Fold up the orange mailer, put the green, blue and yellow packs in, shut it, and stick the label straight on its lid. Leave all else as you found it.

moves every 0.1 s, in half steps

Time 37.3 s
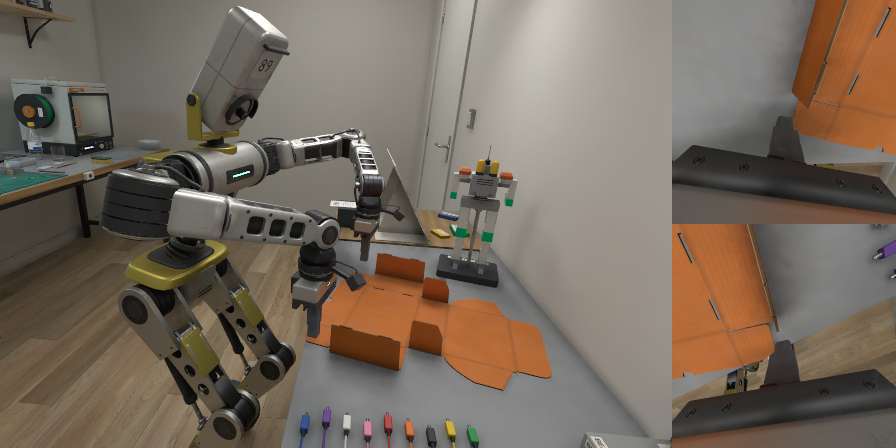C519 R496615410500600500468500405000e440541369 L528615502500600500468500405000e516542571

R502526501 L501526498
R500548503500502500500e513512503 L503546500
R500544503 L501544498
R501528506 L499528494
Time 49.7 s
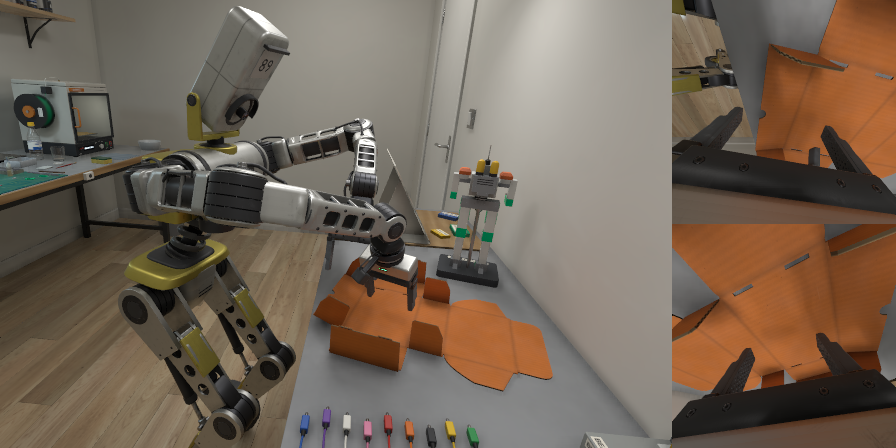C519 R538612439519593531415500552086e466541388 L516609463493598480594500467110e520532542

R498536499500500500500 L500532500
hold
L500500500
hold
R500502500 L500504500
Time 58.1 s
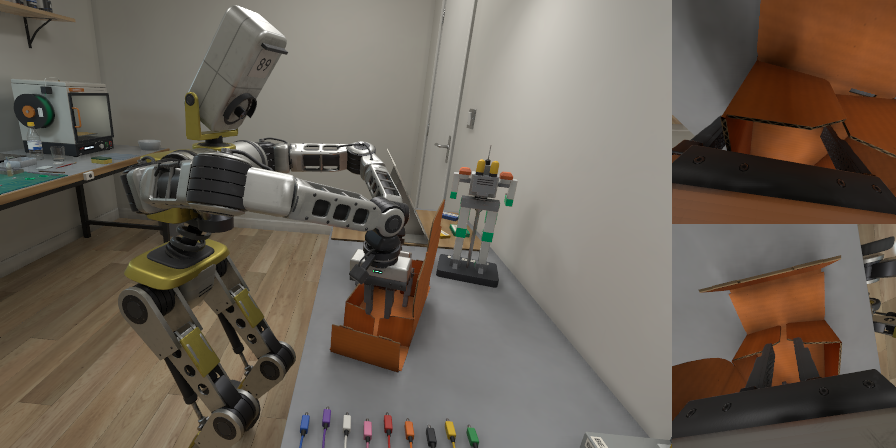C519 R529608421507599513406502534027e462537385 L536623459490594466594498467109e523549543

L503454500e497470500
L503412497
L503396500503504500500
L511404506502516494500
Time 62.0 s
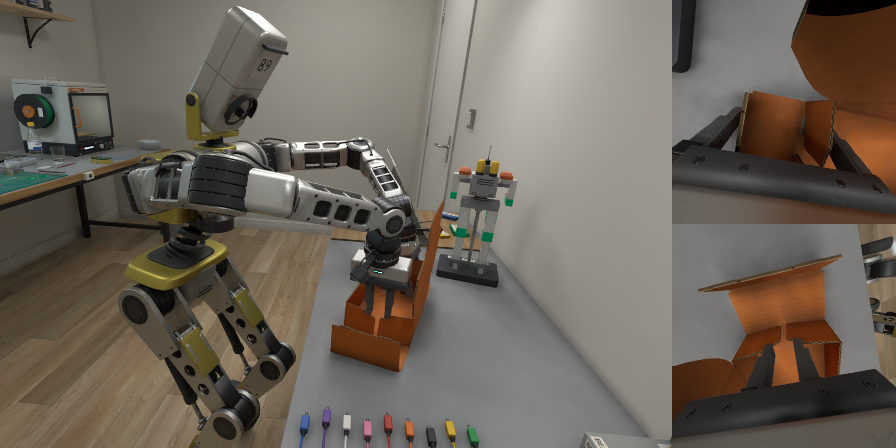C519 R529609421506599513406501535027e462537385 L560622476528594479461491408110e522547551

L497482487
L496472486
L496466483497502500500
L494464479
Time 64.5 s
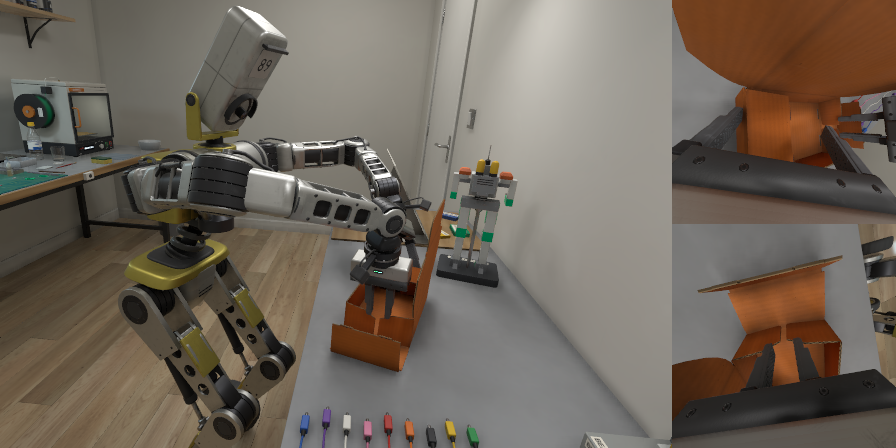C519 R529609421506599513406501535027e462537385 L551601461525573437444458429110e519547564

L520514517499502502460
L533524532497502500460
L525524523500500500460
L509518505507496498471e502488491
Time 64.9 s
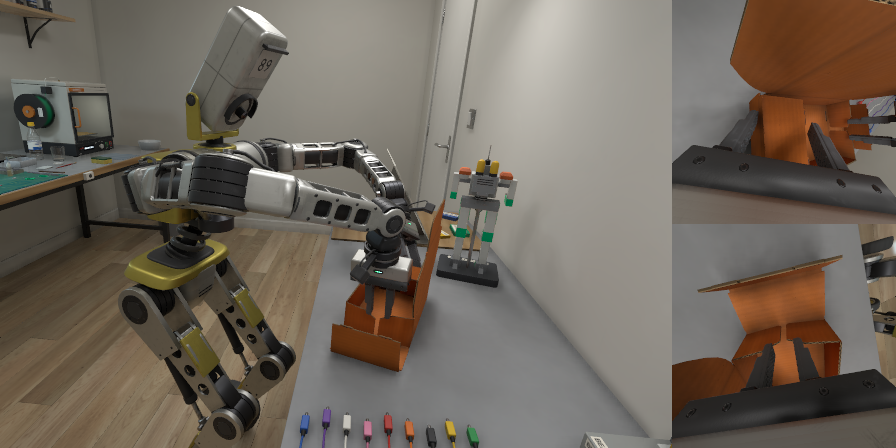C519 R529609421506599513406501535027e462537385 L555604466524573436443457430069e518550567

L504520495519488492500e509476471
L507522495529482490492
L507526498535478490500
L507528498536476488489
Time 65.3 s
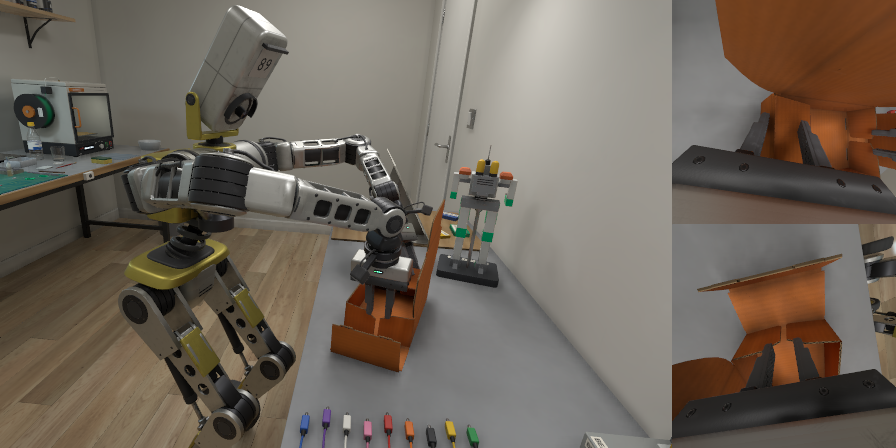C519 R529609421506599513406501535027e462537385 L556608466536581455450476417041e521545559

L510528503533478488500
L507528501527482489490
L506524505519486492500
L503522503511492499500
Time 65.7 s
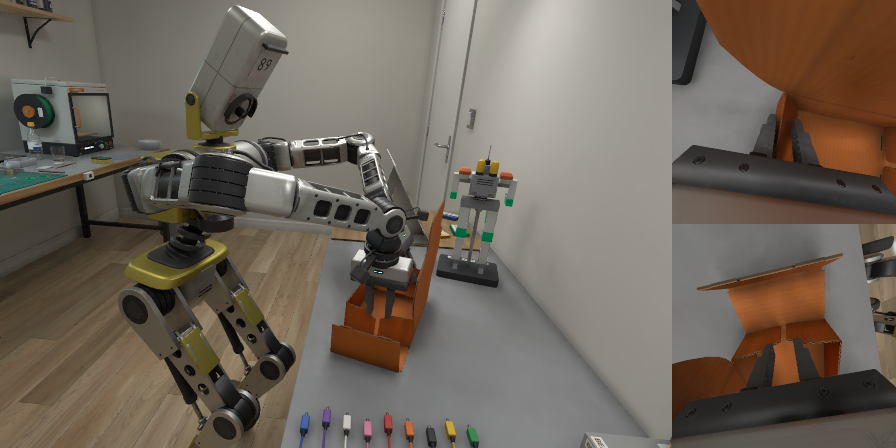C519 R529609421506599513406501535027e462537385 L558612467549584478462498408021e522542547

L505534504506496499500
L506548505504498498500
L511542512509500489500
L517530517517500480500
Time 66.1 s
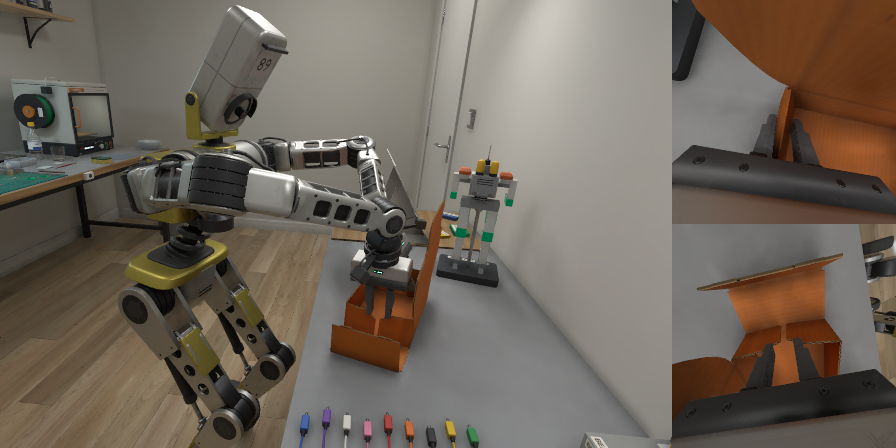C519 R529609421506599513406502535027e462537385 L558617467551584480463501407022e523545544

L519520518520498482500
L516520518520498488503
L514524517519498492500
L513530516518496494500
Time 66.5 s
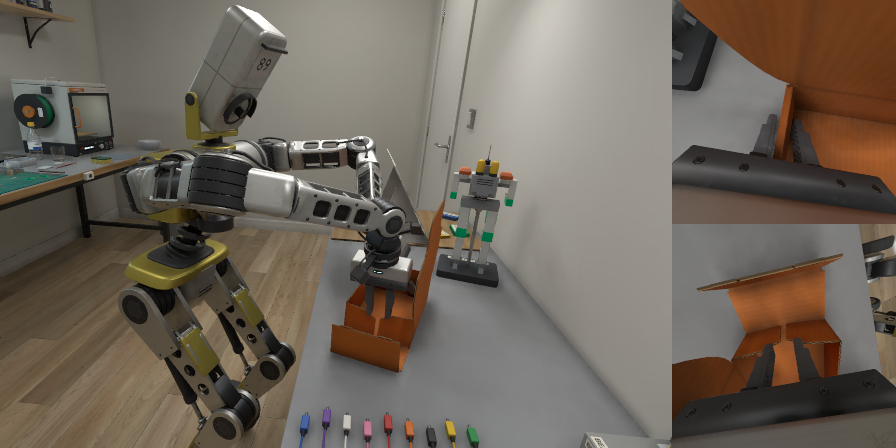C519 R529609421507599513406502535027e462537385 L559619469561579490463517409022e523545539

L513532519518496494500
L513530519519498492500
L514528517520498491500
L514526517522498489500
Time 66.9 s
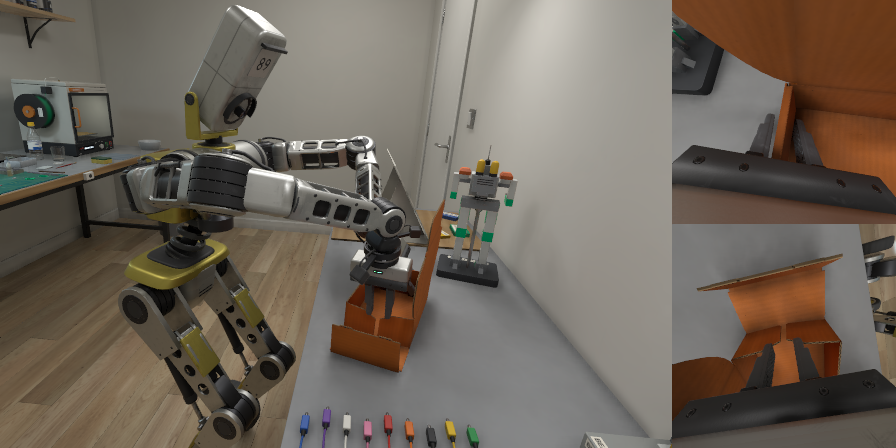C519 R529609421507599513406502535027e463537385 L560619470563578498463528411027e522544535

L515526520525496489500
L515526523522494489500
L515532520509494495493
L513538516497496500503
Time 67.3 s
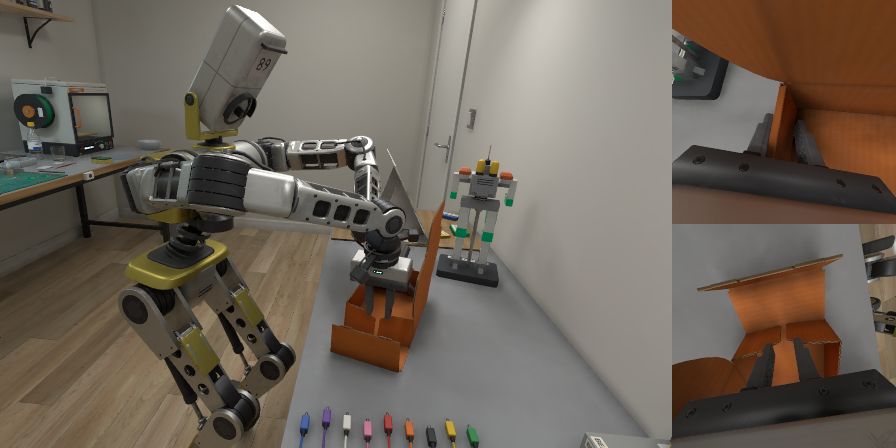C519 R529609421507599513406502535027e463537385 L560619470566575505464538415030e522544531

L511542512483496504500
L508544506474496510503
R502526501 L509544508475498508500
R502524504 L511546509483500502500
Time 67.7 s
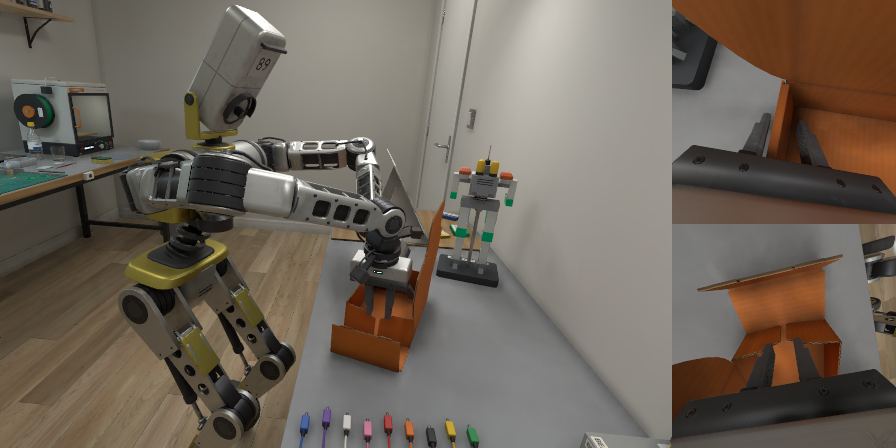C519 R529609421507599513406502535027e463537385 L559620469560580494464521409037e523546537

R504522508 L513544513491500498500
R504520511 L513540513493500499500
L512514507482500500500
L510488503472500503500
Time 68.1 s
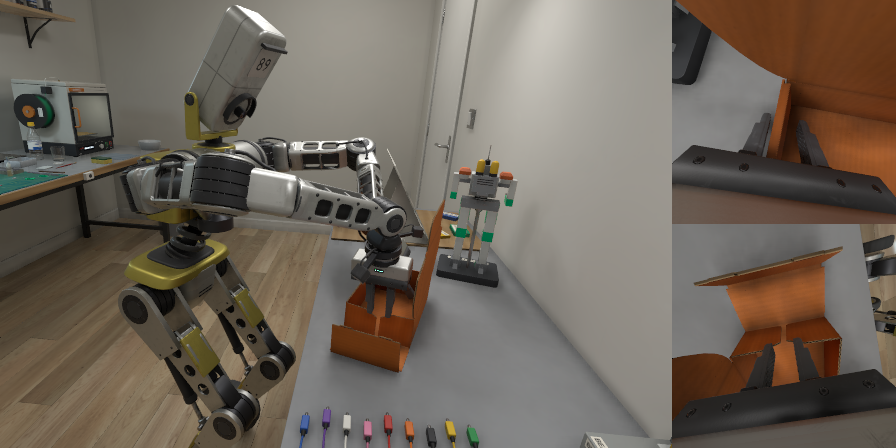C519 R530609422506599513406502535027e463537386 L558620468557582489464513408037e523546540

L510486503477502499500
L508494499
hold
hold
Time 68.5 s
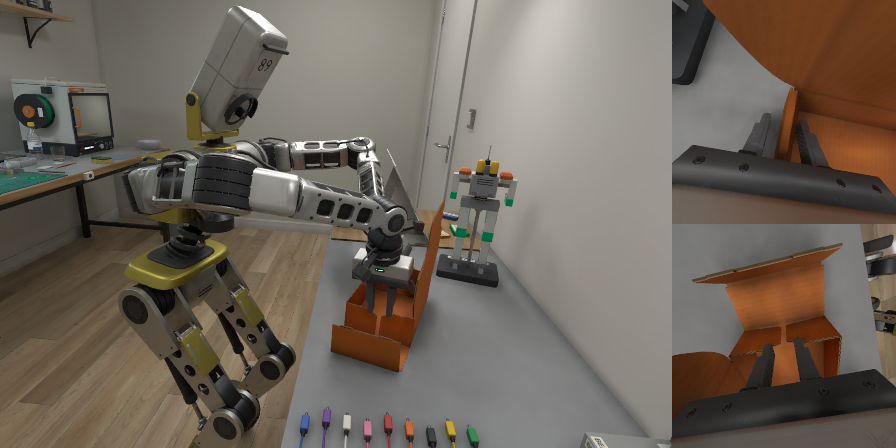C519 R530609423506599513406501535028e463537386 L560618469556580481463504407037e523546545

hold
L503504500500500500485
L503506503503500500500
L505508504508500496500
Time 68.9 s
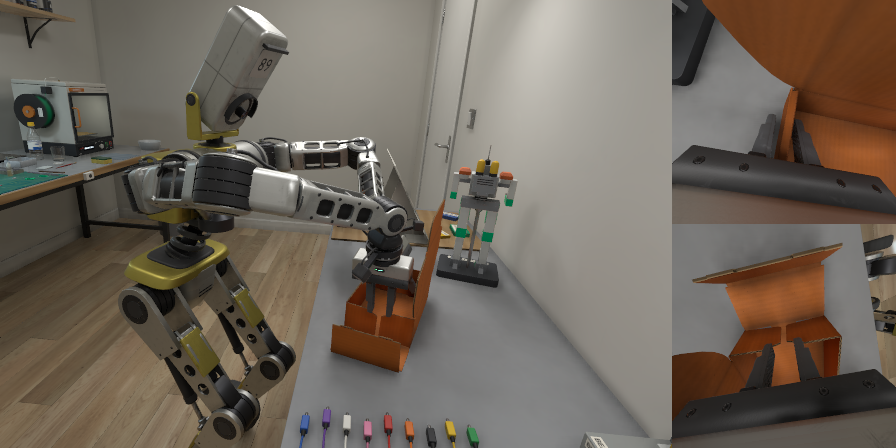C519 R530609423506599513406501534028e463537386 L560618469557580481463504407022e523546545

L505508507514500496500e499490479
L506512508517498496500
L505516509518498494500
L505522509516500493500
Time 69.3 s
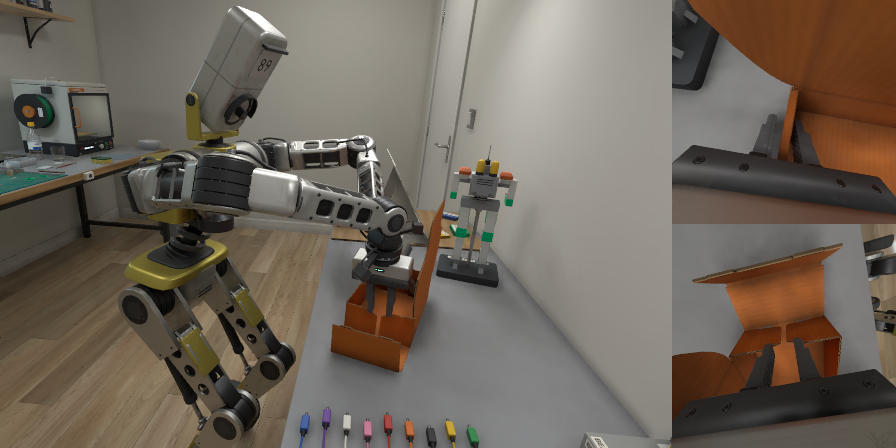C519 R530609423506599513406501534028e463537386 L560619470560579489463515408023e523544540

L505528509515498494503
L507530511518498494500
L507528514519498492500
L509526515520498491500
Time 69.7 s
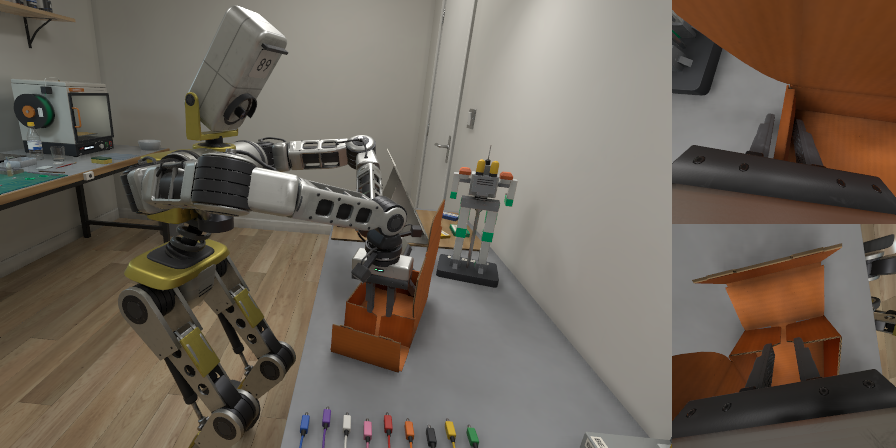C519 R530609423506599513406502534028e463537386 L560619470563578497463526411027e522544536

L509526518523496491500
L511524522525496489497
L511524525523496491500
L512524523519494492500
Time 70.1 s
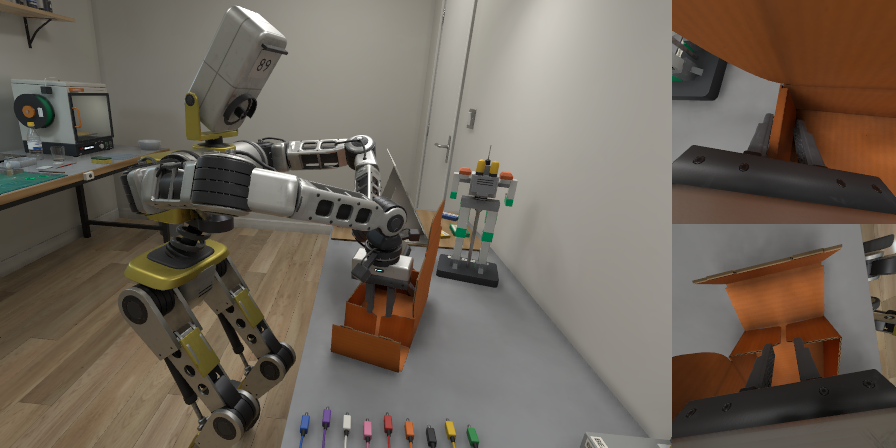C519 R530609423506599513406501534028e463537386 L560619470567574505464538415031e522543531

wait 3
L511524522511494496490
hold
hold
L509530520504494498500
L509536518496494502500
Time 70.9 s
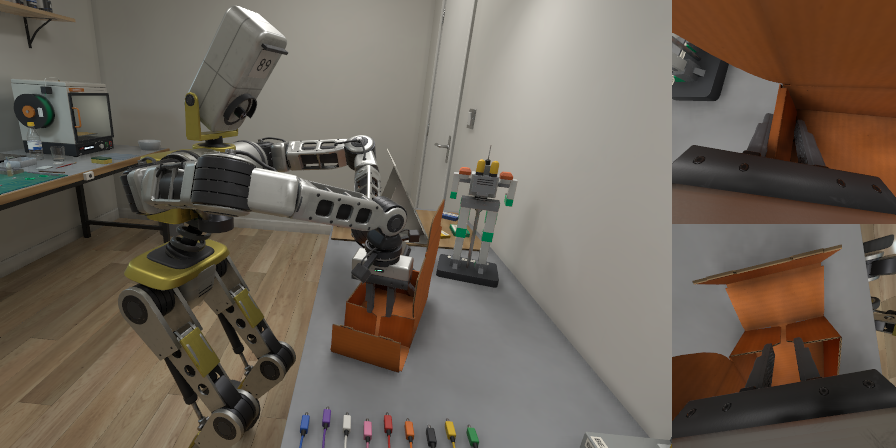C519 R530609423506599513406501534028e463537386 L560619470567574505465538414031e522544530

L507540516492496504500
L507544514492498504500
L507546511492498504495
L507546511492500504500
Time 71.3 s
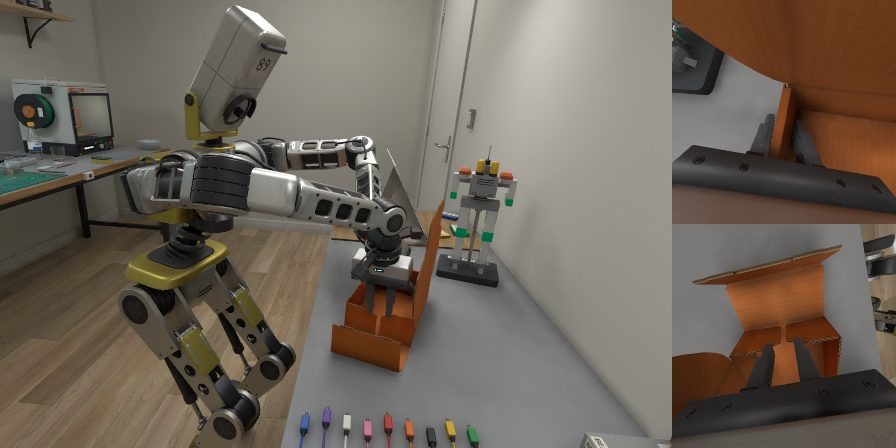C519 R530609423507599513406502535028e463537386 L560620470563578500465528410027e522544534

L507546511494502501500
hold
L508544512500502497509
hold
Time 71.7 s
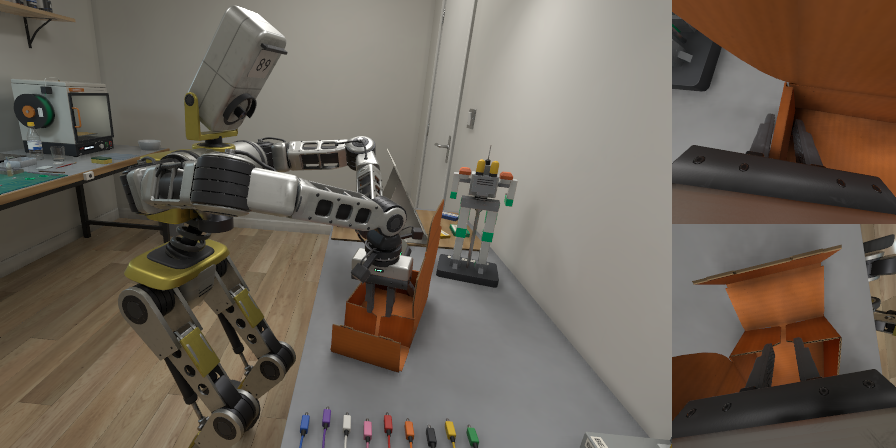C519 R530609423507599513406502535028e463537386 L560620470561579499465526410027e522545535

hold
hold
L508542506490504497510
L507542504482502500500
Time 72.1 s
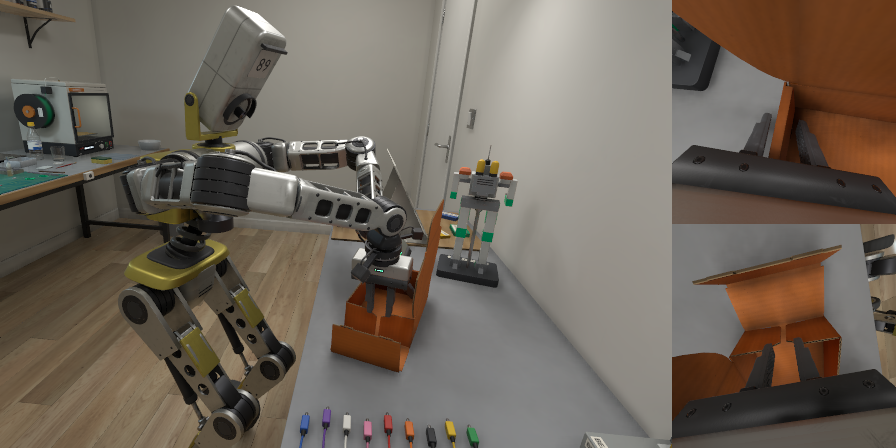C519 R530609423507599513406502535028e463537386 L560621470560580497465523409037e522545536

L508542506484502500500
L508536509490502497500
L506510505483502499500
L506486499473502504500
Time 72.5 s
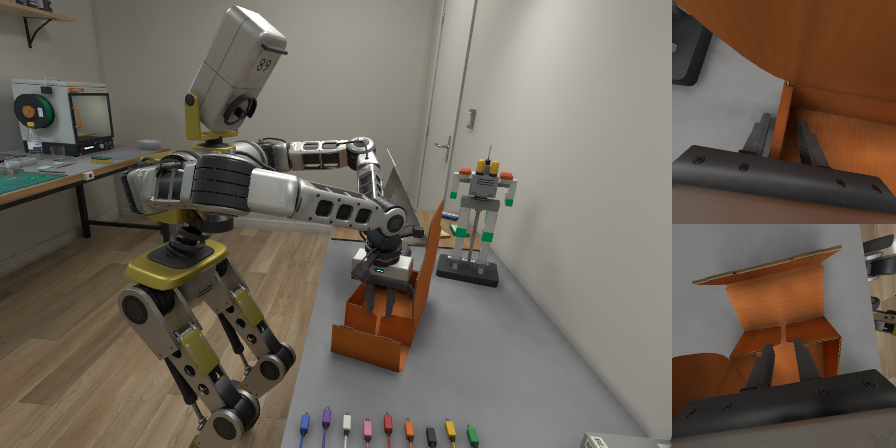C519 R530609423506599513406501534028e463537386 L559621469557582489464513408037e523545540

L506484499477502499500
L504490495
hold
hold
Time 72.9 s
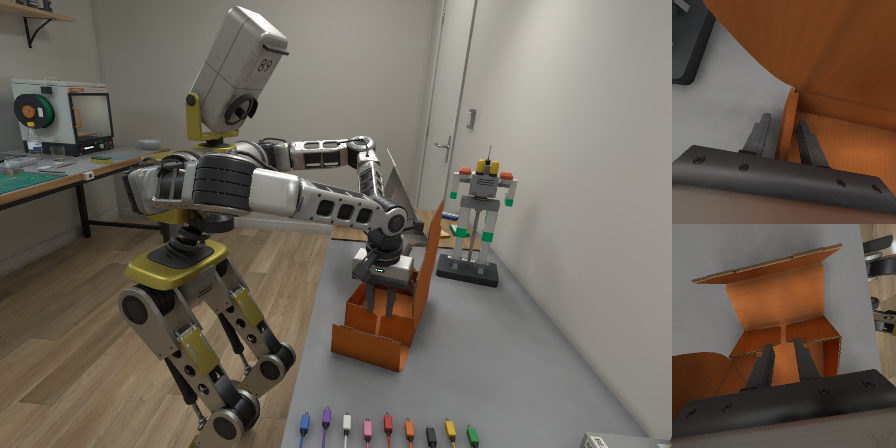C519 R530609423506599513406501534028e463537386 L560618469557580481464504407037e523545545

R498488490500502503515
R496460483499500502540
R500446482494482495540
R501452483488458490529 L500498500
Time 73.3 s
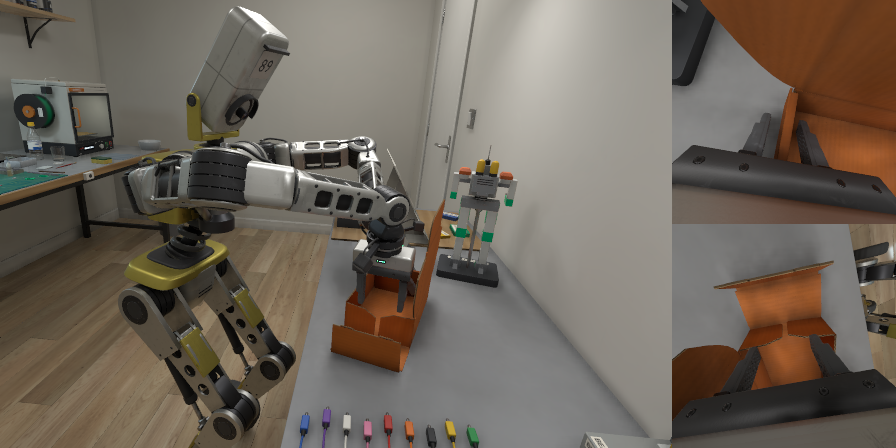C519 R529602420506599511405502530069e461534385 L560618469557580481463504407037e523545545

R504472480483444489500
R505490478482440488505e493490496
R507498479482438488500e491492495
R508498481482438488504
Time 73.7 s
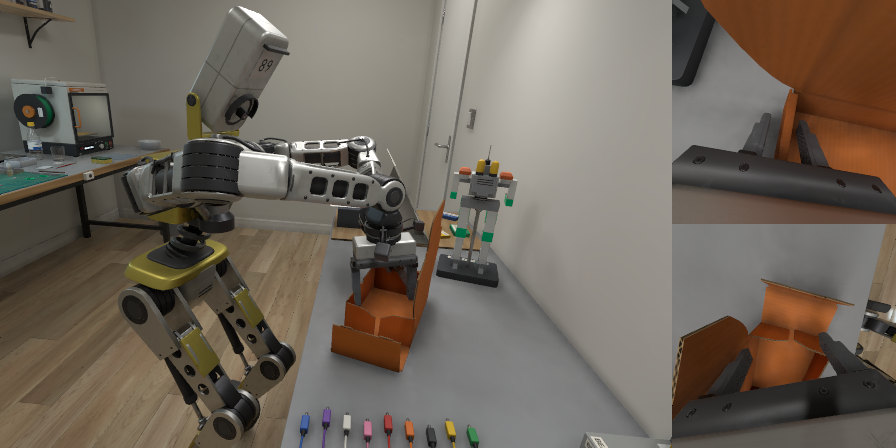C519 R530598416512599502402512484093e459531384 L560618469557580481463504407037e523545545

R508500481482438488500
R508500481482438488505
R508500481482438488500
R510500482481438485505 L500502500
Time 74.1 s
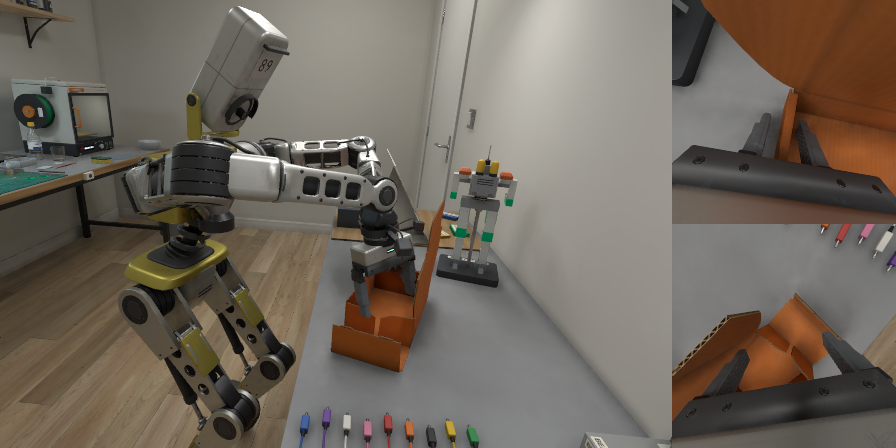C519 R532597411522597497422516439102e456532381 L560618469557580481463504407037e523545545

R507502482481438485500
R506508484482438488500e481504485
R506530487485448490500
R506552489488462493500
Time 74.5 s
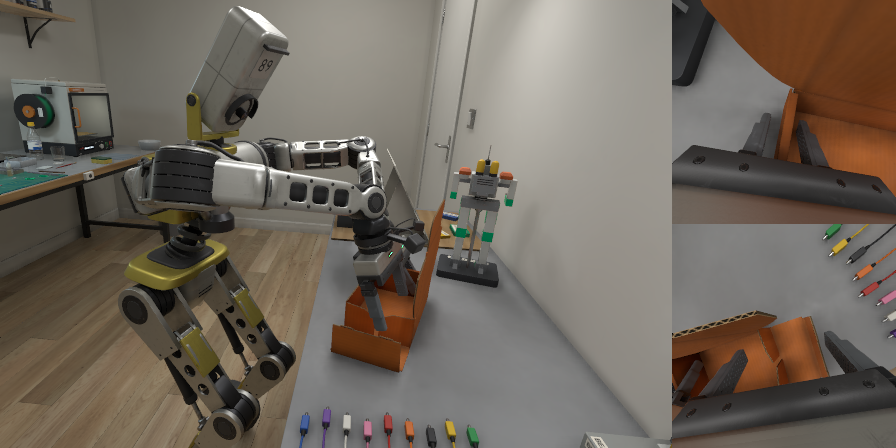C519 R534598408533594496454512412107e452534377 L560618469557580481463504407037e523545545

R504564495495480496500
R501560498498494499500
R498536499
hold
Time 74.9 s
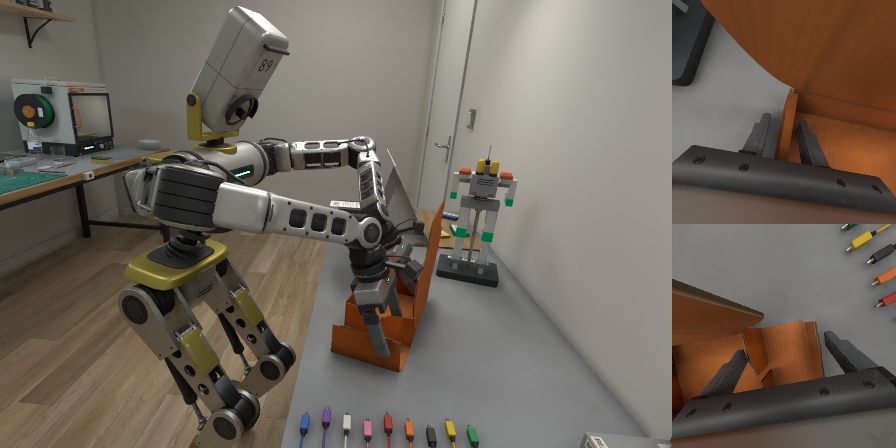C519 R534611407535594497467509406107e453539377 L560618469557580481463504407037e523545545

R500500500
hold
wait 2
R499498502
R496496502
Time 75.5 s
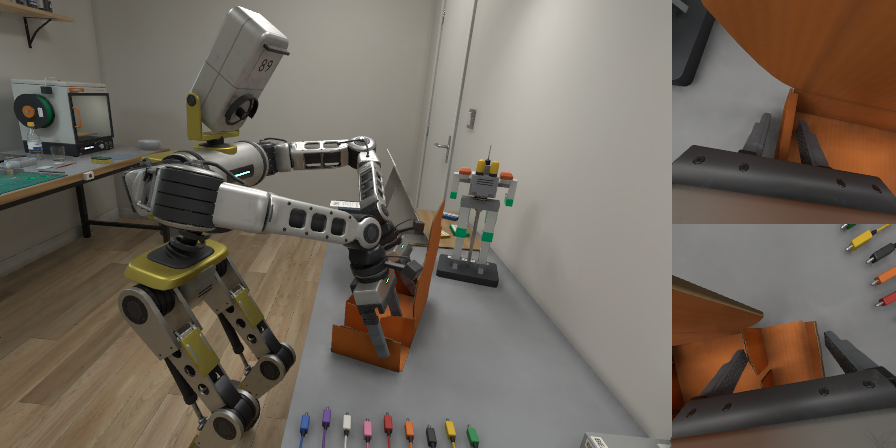C519 R534611407535593497467510406107e453539377 L560618469557580481463504407037e523545545

hold
R500500500
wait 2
R504534508 L498508499496500502483
R507564516 L498514499493500505477
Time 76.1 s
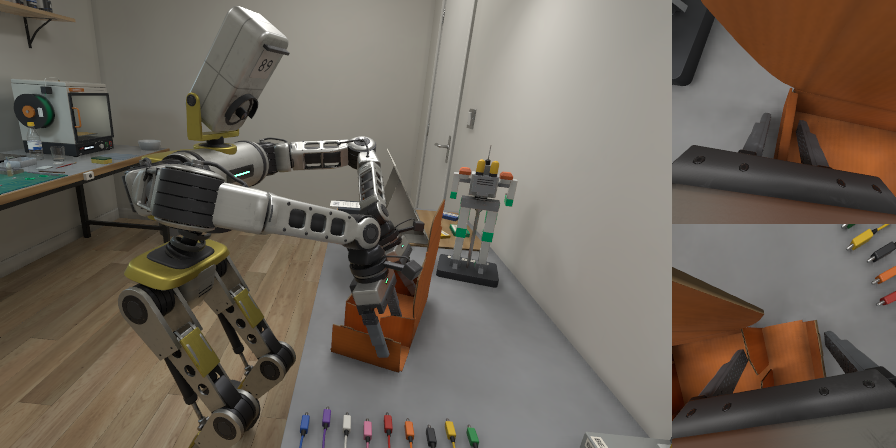C519 R534614408535593497467510406107e454540377 L560619469556580480463503407035e523546545

R507556516 L500520497495500503500
R505530512 L501522498
R505512512 L502524501
R507504516
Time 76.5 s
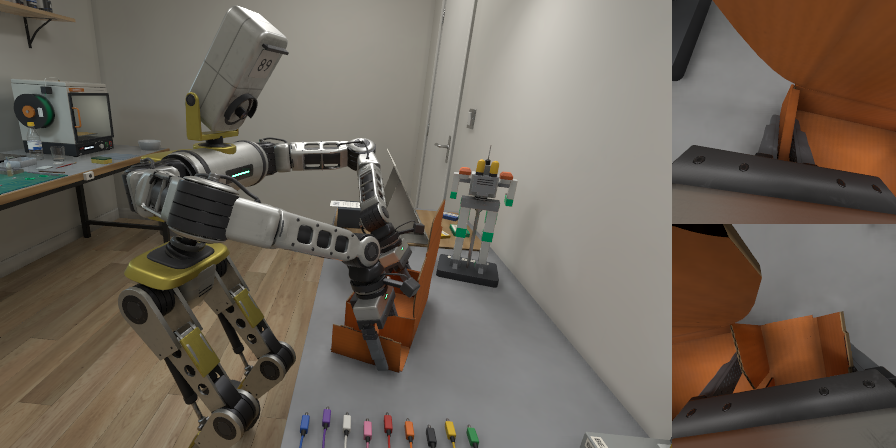C519 R535622411535593497467510406108e458544379 L560620468555581478463499407014e523547546

R507492514
R505480512
R507470514
R507464516e499476504
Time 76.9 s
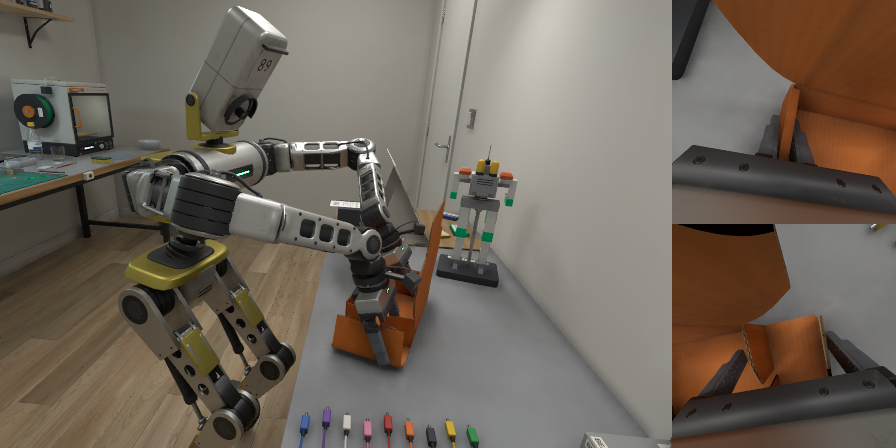C519 R535618412535594496466508406109e458543380 L559620468554581478463500407014e523547546

R509462520
R508466519504496498500
R499488502510496498500
R491514480515494494500 L503520503
